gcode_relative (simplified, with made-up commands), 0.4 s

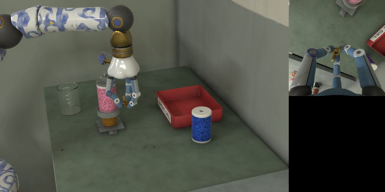R 557 166 156, -1 0 -100, 97 25 -1, 15, tips 0 -17 146, 13 7 146, -13 7 146. Camera 600 -927 706, 1 90 -44, 100 -4 -5

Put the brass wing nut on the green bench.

G91 G1 X0.6 Y-1.2 Z-85.2 A0.0 B0.1 C-9.5 S0.0
